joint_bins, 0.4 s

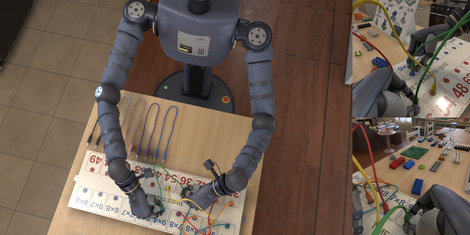R joints 73 10 -52 50 73 -58 25, 731 17 67, -13 57 -81, 97 23 1, 0, tips 14 35 124, 16 56 126, 7 45 63, -10 43 57, -22 41 51. L joints 56 20 -26 74 68 -79 15, 653 87 67, -22 -54 -81, -92 38 0, 0, tips 14 -36 125, 16 -56 126, 7 -45 63, -10 -43 56, -22 -41 51. Torso joints 644. Base. Camera 854 121 1291, -36 -10 -93, -23 97 -1

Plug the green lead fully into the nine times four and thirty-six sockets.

127 128 128 127 128 129 126 0 129 130 127 129 126 127 128 128 128 128 128 128 128 128 128 128 127 128 127 128 129 127 0 129 126 127 129 129 127 128 128 128 128 128 128 128 128 128 128 128 128 128
